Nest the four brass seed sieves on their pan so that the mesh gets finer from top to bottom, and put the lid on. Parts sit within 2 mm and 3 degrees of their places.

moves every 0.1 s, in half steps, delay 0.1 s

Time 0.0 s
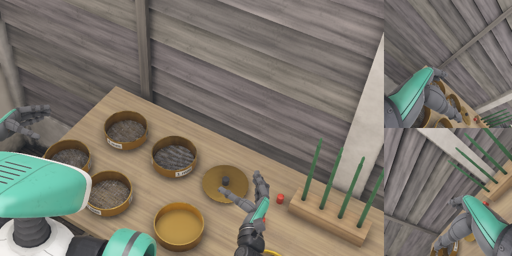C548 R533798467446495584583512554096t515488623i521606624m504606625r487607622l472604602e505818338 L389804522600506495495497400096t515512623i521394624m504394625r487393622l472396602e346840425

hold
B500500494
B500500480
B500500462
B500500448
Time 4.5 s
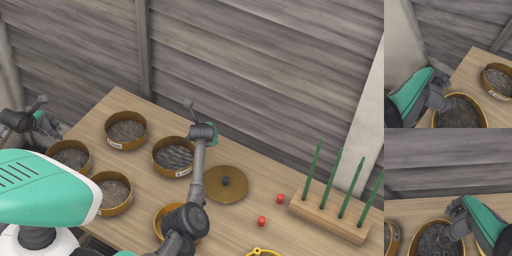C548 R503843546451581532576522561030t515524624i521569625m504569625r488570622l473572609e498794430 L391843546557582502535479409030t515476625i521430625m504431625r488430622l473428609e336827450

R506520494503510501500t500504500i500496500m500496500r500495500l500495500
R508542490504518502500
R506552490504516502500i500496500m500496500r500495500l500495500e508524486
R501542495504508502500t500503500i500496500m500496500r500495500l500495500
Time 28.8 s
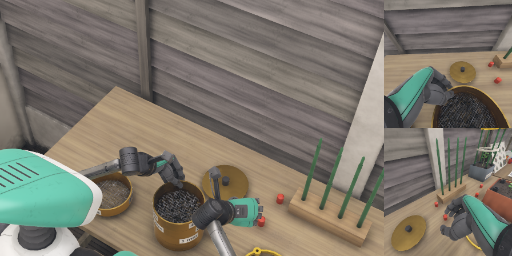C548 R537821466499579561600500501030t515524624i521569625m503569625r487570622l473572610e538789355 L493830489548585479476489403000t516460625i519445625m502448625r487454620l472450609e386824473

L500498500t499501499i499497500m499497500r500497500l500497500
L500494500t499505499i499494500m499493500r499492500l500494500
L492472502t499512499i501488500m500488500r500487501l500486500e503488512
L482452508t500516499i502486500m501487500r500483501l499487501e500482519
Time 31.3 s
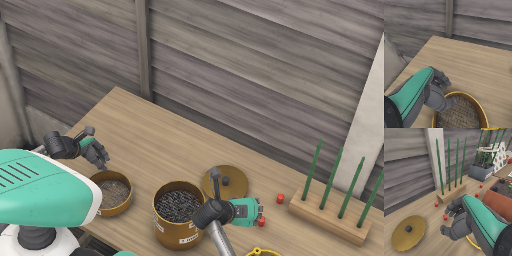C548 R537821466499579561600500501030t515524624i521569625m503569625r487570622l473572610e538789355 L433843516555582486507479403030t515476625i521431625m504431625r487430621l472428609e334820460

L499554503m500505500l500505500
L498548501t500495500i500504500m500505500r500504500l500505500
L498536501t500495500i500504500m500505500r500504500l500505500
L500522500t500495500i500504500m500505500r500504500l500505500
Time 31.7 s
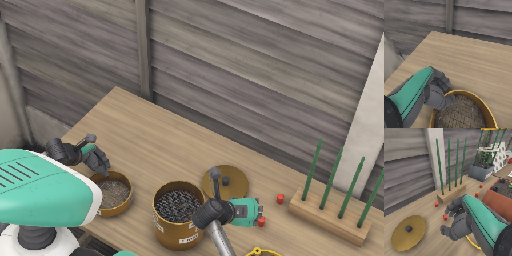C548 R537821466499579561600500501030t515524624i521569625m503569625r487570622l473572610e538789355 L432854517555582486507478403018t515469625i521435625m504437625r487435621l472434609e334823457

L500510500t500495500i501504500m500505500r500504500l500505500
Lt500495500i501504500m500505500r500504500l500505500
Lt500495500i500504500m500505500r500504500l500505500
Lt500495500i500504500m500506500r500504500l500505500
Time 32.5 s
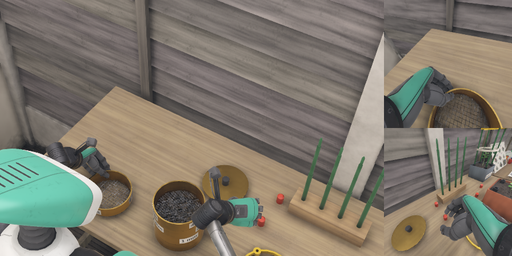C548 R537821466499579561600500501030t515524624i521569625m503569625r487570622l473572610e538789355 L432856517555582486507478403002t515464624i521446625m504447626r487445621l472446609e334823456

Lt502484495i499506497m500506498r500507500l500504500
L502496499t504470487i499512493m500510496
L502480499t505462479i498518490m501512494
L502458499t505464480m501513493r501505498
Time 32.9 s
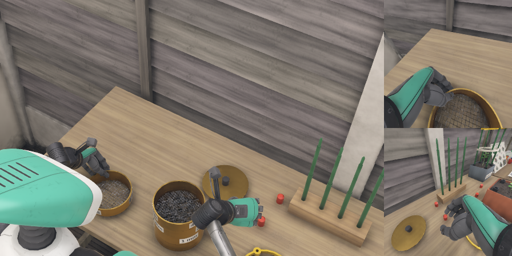C548 R537821466499579561600500501030t515524624i521569625m503569625r487570622l473572610e538789355 L433856517555582486507478403000t515461624i521448624m503448626r487450622l472450609e334823457

L506436499500504500500i498517492r502506497
L512420497500508500500i497516492e507480535
L522406494500510500500m504513493r501504498e518480545
L532400488497510499500i498518491r500503499
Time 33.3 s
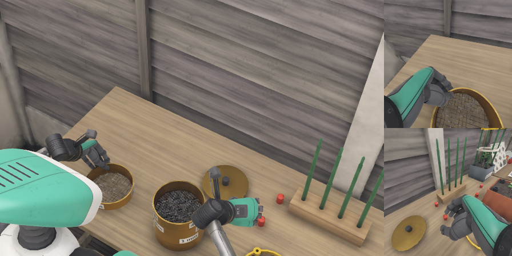C548 R537821466499579561600500501030t515524624i521569625m503569625r487570622l473572610e538789355 L435842517554583485504479402000t515460624i522448624m501448626r488452621l472450609e336820463

L545402482497512499500
L556406476500512500500
L565418473500512500500i497517491m504514492
L576430467497510499500
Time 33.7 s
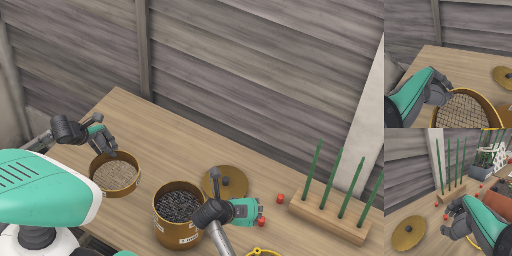C548 R537821466499579561600500501030t515524624i521569625m503569625r487570622l473572610e538789355 L445821512553583481496480402000t515461624i523448624m501448626r487452621l472450609e350818474

L583442463497510499500
L591452461497512499500
L594464458499512498500
L596474457499510498500
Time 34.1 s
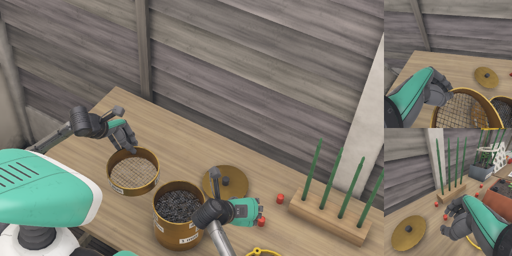C548 R537821466499579561600500501030t515524624i521569625m503569625r487570622l473572610e538789355 L464810504551582475488478403000t515460624i520448624m503448626r487452621l472450609e370816481

L596486455499510498500
L596494455497510499500e581484503
L588504460500510500500
L575514465500508500500
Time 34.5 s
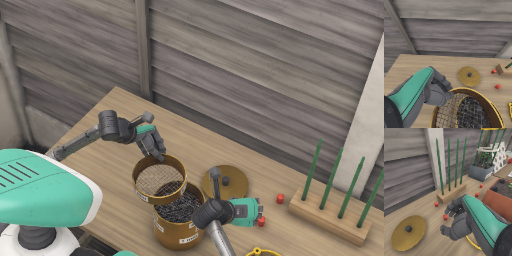C548 R537822466499579561600500501030t515524624i521569625m503569625r487570622l473572610e538789355 L484808494549582471480478404000t515460624i520448624m503448626r487452621l472450609e388813482

L551524477499506498500
L530528487
L513520495
hold
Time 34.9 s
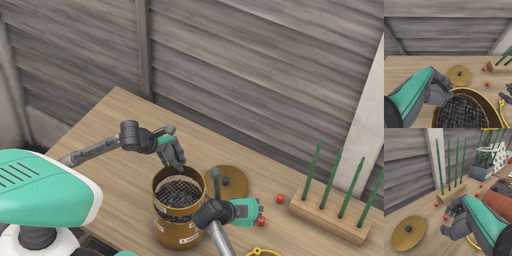C548 R537822466499579561600500501030t515524624i521569625m503569625r487570622l473572610e538789355 L495813490548583470476479405000t515460624i520448624m503448626r487452621l472450609e393814480

Lt504465481i499516492r501504498
hold
hold
hold
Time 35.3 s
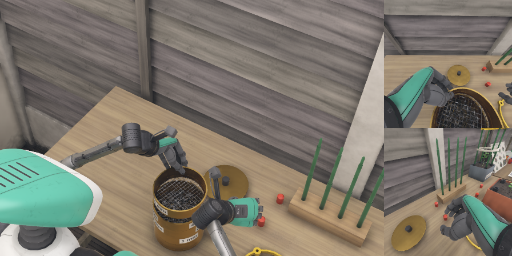C548 R537821466499579561600500501030t515524624i521569625m503569625r487570622l473572610e538789355 L495814490548582470476479405000t515460624i522448624m503448626r487452621l472450609e393814480

L495500499505500501500
L491504496512500500500m502515491
L494510497509500499500
L498514497
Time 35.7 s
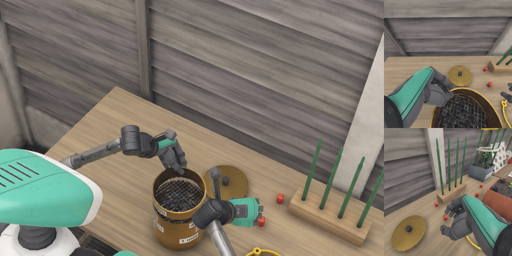C548 R537822466499579561600500501030t515524624i521569625m503569625r487570622l473572610e538789355 L494815490548584475476485404000t515461624i522448624m504448626r487452621l472450609e391815480

L500514496
L499510494498500501500
L498510497494500501500
L499514503489500502500
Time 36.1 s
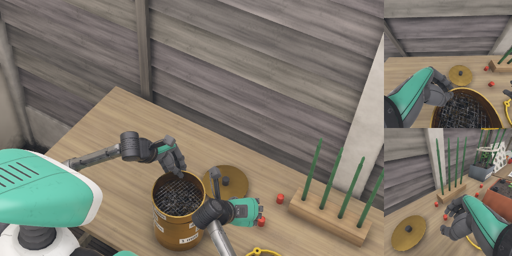C548 R537822466499579561600500501030t515524624i521569625m503569625r487570622l473572610e538789355 L494818489548584475477485404000t515460624i522448624m504448625r487453621l472450609e390817479

L500514504488500500500
L500512504491500501500
hold
hold
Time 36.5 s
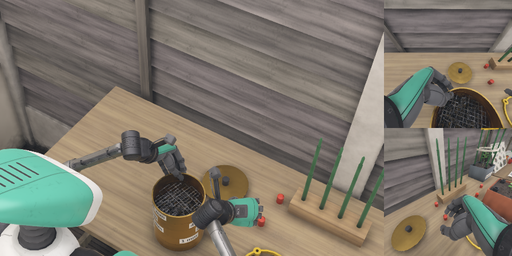C548 R537822466499579561600500501030t515524624i521569625m503569625r487570622l473572610e538789355 L494821489547583470477478405000t515460624i522448624m504448625r488453621l472450609e390817478

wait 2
L500500500500500500500t502473487i498512495m501511494r501503499
L500498500t501490497i499504498m500504498r500501500
Lt500501500i500499500m500499500r500499500l500499500
Lt500501500m500499500r500499500l500498500
Lt500501500i501498500m500498500r500497500l500497500
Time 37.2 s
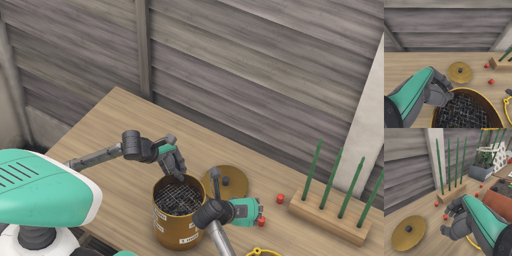C548 R537821466499579561600500501030t515524624i521569625m503569625r487570622l473572610e538789355 L494821489547583470477479405000t515463624i522447625m504447626r487452621l472450609e390817478

L499492498t500501500i500498500m500498500r500497500l500497500
L500470500t500505500i500494500m500493500r500492500l499493500
L504446502t500511500i500488501m500487500r500485500l501488500
L511430507t500512500i499487501m500487500r500481501l500482500e530462519
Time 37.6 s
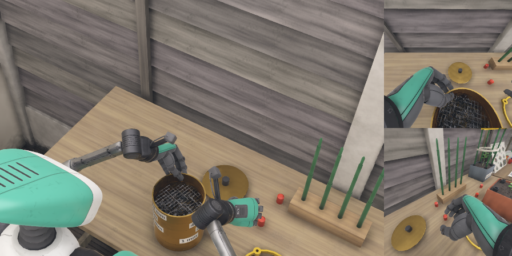C548 R537821466499579561600500501030t515524624i521569625m503569625r487570622l473572610e538789355 L494817490547583470477478405008t515466624i522443625m504443626r488447621l472445609e393815479

L515428510t500508500m500490500r500486500e530450527
L509452507r500493500e517462520
L503482501
L500498500i500499500
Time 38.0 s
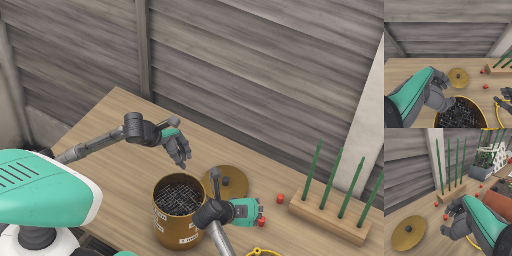C548 R537822466499579561600500501030t515524624i521569625m503569625r487570622l473572610e538789355 L496805491547583469477478405029t515475624i521431626m504431626r488430622l472429609e397808483

hold
hold
Lt500504501i500494501m500498500r500501500
Lt500515502i501483502m501489502r501513493l502506499
Lt500527501i502471501m502476502r502526476l504520490
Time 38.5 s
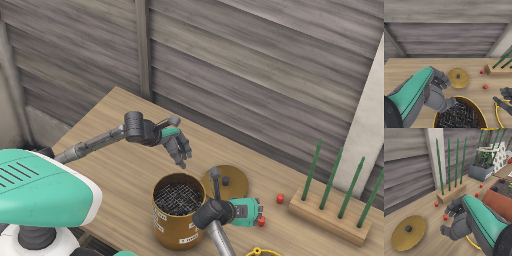C548 R537821466499579561600500501030t515524624i521569625m503569625r487570622l473572610e538789355 L496805491547583469477478405034t515478625i521428626m504429626r488431622l472428609e397808483

Lt500531498i502471498m502469500r502529455l507533469
Lt500523497m502474498r503517457l505527458
Li501491498r502504470l503512465
Lr500500490l500500480
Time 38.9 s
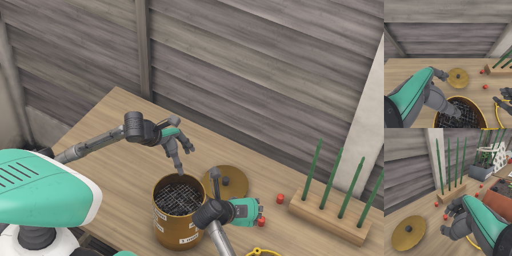C548 R537821466499579561600500501030t515524624i521569625m503569625r487570622l473572610e538789355 L496805491547583469477478405096t515509624i523397625m506397626r490461575l479463573e397808483

Ll500499494
L502502503t500497501i500503501m500502500r499499497l500499496
L521512516503506498500t500492502i500509501m500508500
L542524528506512499500t500489501i500512501m500512500e507484508
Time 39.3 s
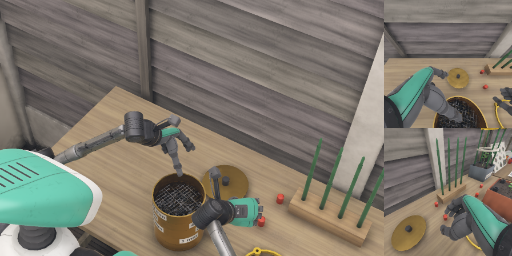C548 R537821466499579561600500501030t515524624i521569625m503569625r487570622l473572610e538789355 L497805492547583469476479405096t515511624i524397625m506395626r490460568l479461561e397808483

L559536542510520497500t500488501i500510500m500511500e512474512
L571544553511526496500t500490499i500508499m500511499e519476505
L576552555513530495500t500491500i500509500m500512500
L576560555517532493500t500490500i500510500m500512500
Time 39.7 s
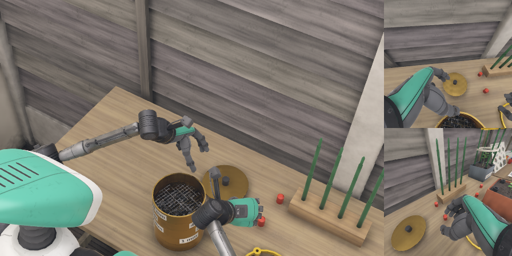C548 R537821466499579561600500501030t515524624i521569625m503569625r487570622l473572610e538789355 L510814501543584467460485409071t515496625i524411626m506409625r490460566l479461560e402803484

L570572552517532493500t500488500i500511500m500512500
L562580547518532494500i500504500m500505500
L550584538518530494500t500498500i500505500m500505500
L536584525515526494500t500498500
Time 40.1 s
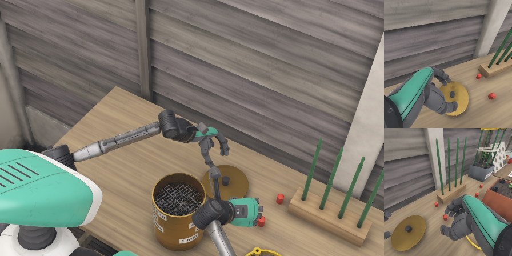C548 R537821466499579561600500501030t515524624i521569625m503569625r487570622l473572610e538789355 L524830511538586467439496421048t515484625i524421626m506421625r490460566l479461560e412800479

L521574516510520494500t500494499i500506499m500504499r500500499l500500499e528496484
L510560508507512496500t500499500i500501500m500501500r500500499l501500500e516494491
L501534506506506499500t500499500r500500501
Li500498500r500500501
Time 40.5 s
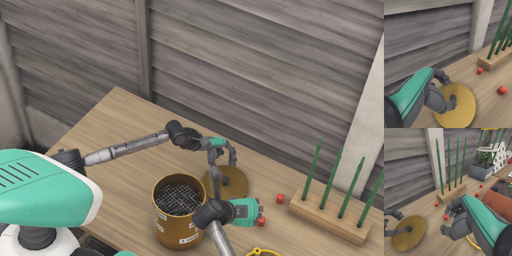C548 R537821466499579561600500501030t515524624i521569625m503569625r487570622l473572610e538789355 L528845513536587467429503430042t515482624i524425625m506424625r490460566l479461559e416799476

hold
hold
L504520495t500497500i500503500m500503500
L504542491t500491500i500509500m500508500e509500492
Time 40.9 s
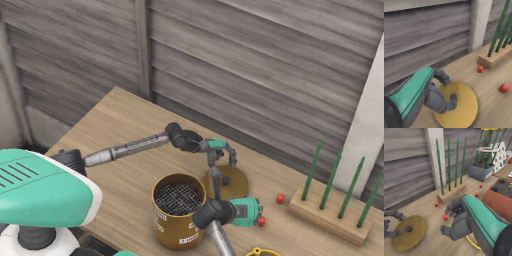C548 R537821466499579561600500501030t515524624i521569625m503569625r487570622l473572610e538789355 L528846513536588468429504430043t515482625i524424625m506424625r490460566l479461560e417800476

L504550491t500488500i500512500m500512500e510498494
L502540499t500488500i500512500m500512500e512496493
L500532500t500498500i500501500m500501500r500500499e513498490
L500518500t500494498i500503499m500502499r500500498l500500499e509498492
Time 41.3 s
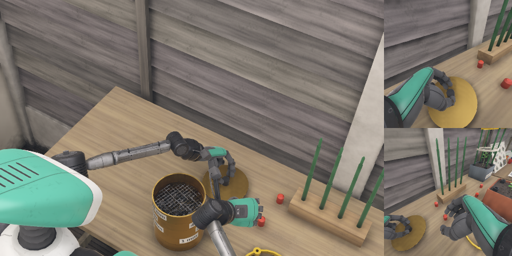C548 R537822466499579561600500501030t515524624i521569625m503569625r487570622l473572610e538789355 L529856512536588468428504430019t515471625i524436626m506436625r490460566l479461560e419799474

L500510500t501489496i499504498m500504498r500500497l500500497e504498495
Lt501485496i499508498m500508498r500500497e502500499
Lt501488497r500500497l501500497
Lr500500497l501499497
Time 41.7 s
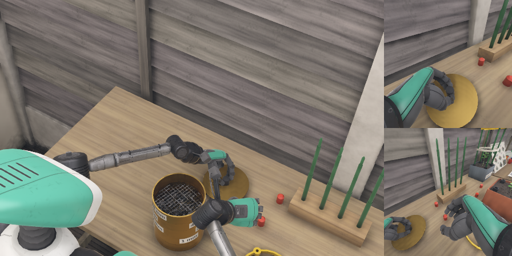C548 R537821466499579561600500501030t515524624i521569625m503569625r487570622l473572610e538789355 L529857512536588468428504430017t516468624i524436625m506437625r490460563l479461557e420799474

Lr500500497
Lr500500497l500500498
Lr500500497l500500498
L499498498
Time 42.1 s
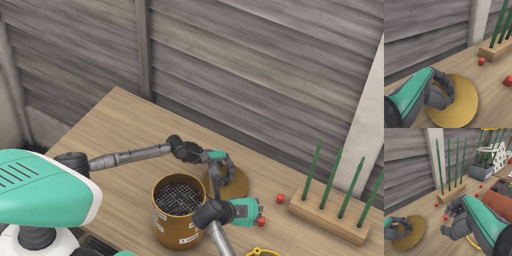C548 R537821466499579561600500501030t515524624i521569625m503569625r487570622l473572610e538789355 L529857512536588468428504430016t516469624i524437625m506437625r490460559l479460554e420799474

L499482498
L500462500r500499498l500499498e483484522
L502438499499500498500e479470531
L498422497e475468533
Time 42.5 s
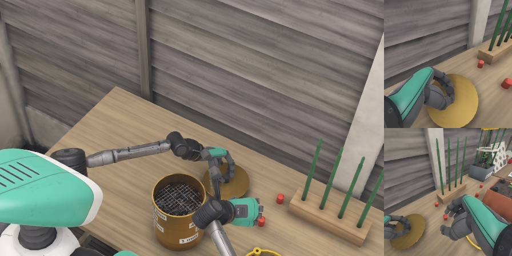C548 R537821466499579561600500501030t515524624i521569625m503569625r487570622l473572610e538789355 L529850512536588468429504430017t515469624i524437625m506437625r490460557l479459552e417796478

L495408496r499499499l500499499e474468534
L494396494e475464533
L491394489498498501500e476462530
L487392487r500498500e477460528
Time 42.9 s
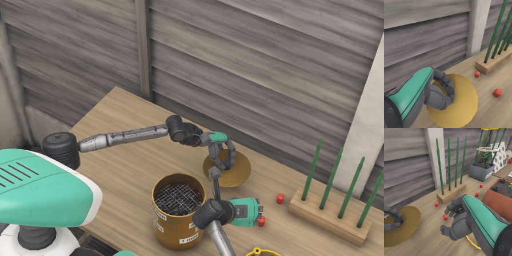C548 R537822466499579561600500501030t515524624i521569625m503569625r487570622l473572610e538789355 L528830511536587468429504429017t515469624i524437625m506437625r490459556l478458551e411789485

L482394481e473462525
L475396473e470462524
L467404464e465470523
L459412454e461480521
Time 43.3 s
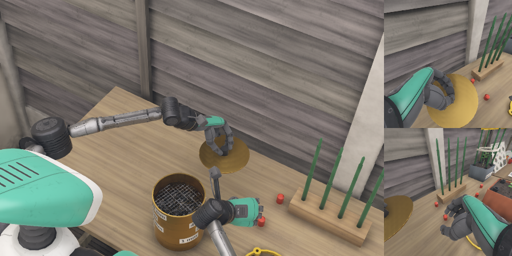C548 R537821466499579561600500501030t515524624i521569625m503569625r487570622l473572610e538789355 L523808506537587468430504429017t515469624i524437625m506437625r490457556l478458551e404781490

L449426444
L441442435
L432464429498500501500
L428484422
